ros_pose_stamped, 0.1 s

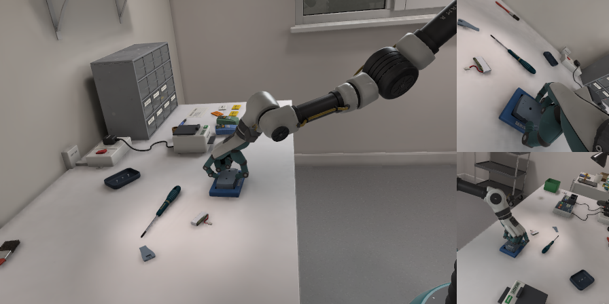R 520 -590 771, 0 0 -100, 68 -73 0, 28, tips 16 18 107, 16 78 108, 6 45 63, -10 43 56, -22 41 51. Camera 973 99 1249, -50 -75 -43, -80 59 -9
pose: {position: {x: 0.5202, y: -0.5903, z: 0.7710}, orientation: {x: 0.931, y: 0.364, z: 0.001, w: 0.001}}
gripper: {position: 0.0284}
thumb: {thumb_x: 0.0162, thumb_y: 0.0180, thumb_z: 0.1070}
index: {index_x: 0.0159, index_y: 0.0778, index_z: 0.1078}
middle: {middle_x: 0.0060, middle_y: 0.0450, middle_z: 0.0629}
ring: {ring_x: -0.0100, ring_y: 0.0430, ring_z: 0.0560}
little: {little_x: -0.0217, little_y: 0.0413, little_z: 0.0511}

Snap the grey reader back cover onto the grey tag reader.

pose: {position: {x: 0.5198, y: -0.5904, z: 0.7678}, orientation: {x: 0.931, y: 0.364, z: 0.001, w: 0.001}}
gripper: {position: 0.0134}
thumb: {thumb_x: 0.0159, thumb_y: 0.0249, thumb_z: 0.1050}
index: {index_x: 0.0170, index_y: 0.0693, index_z: 0.1056}
ring: {ring_x: -0.0101, ring_y: 0.0433, ring_z: 0.0557}
little: {little_x: -0.0213, little_y: 0.0413, little_z: 0.0511}
